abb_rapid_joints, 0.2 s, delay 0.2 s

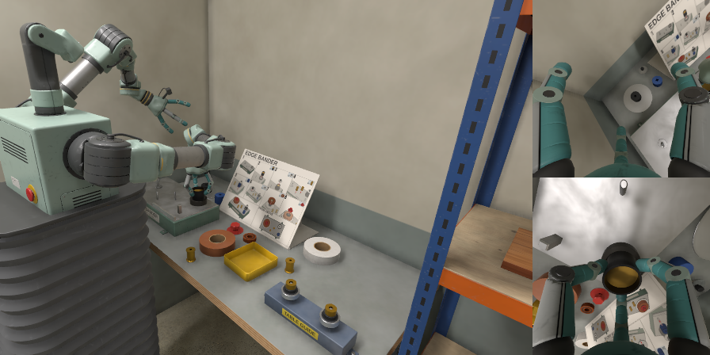R joints 80 5 -88 74 -135 107 -143, 536 37 923, 2 0 -100, 100 -2 2, 46, tips 0 -30 145, 27 16 146, -27 16 145. L joints 138 -12 144 108 -50 -75 -12, 625 232 1182, 71 -41 -57, -50 -87 0, 142, tips 0 82 147, 71 -41 147, -71 -41 147. Torso joints 408. Base. Camera -314 -906 1486, 76 54 -36, 59 -81 5
T_ROB_R: MoveAbsJ [80.4,4.5,-87.7,74.5,-135.0,107.0,-143.1], vmax, fine, tool0;
T_ROB_R: g_MoveTo 45.9;
T_ROB_R: Set_thumb [0.0,-29.6,144.8];
T_ROB_R: Set_index [26.8,16.2,145.6];
T_ROB_R: Set_middle [-27.4,16.5,145.4];
T_ROB_L: MoveAbsJ [137.8,-11.8,143.9,107.7,-50.0,-75.3,-11.8], vmax, fine, tool0;
T_ROB_L: g_MoveTo 142.1;
T_ROB_L: Set_thumb [0.0,82.0,146.6];
T_ROB_L: Set_index [71.1,-41.0,146.5];
T_ROB_L: Set_middle [-71.1,-41.0,146.5];
Set_torso [407.8];
Set_base [0.0,0.0,0.0];

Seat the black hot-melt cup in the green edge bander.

T_ROB_R: MoveAbsJ [79.6,4.5,-88.0,74.2,-135.2,106.1,-142.9], vmax, fine, tool0;
T_ROB_R: g_MoveTo 31.3;
T_ROB_R: Set_thumb [0.0,5.8,125.3];
T_ROB_R: Set_index [-19.9,-8.2,108.6];
T_ROB_R: Set_middle [18.2,-9.2,109.8];
T_ROB_L: MoveAbsJ [137.8,-11.8,143.9,107.6,-50.0,-75.3,-11.8], vmax, fine, tool0;
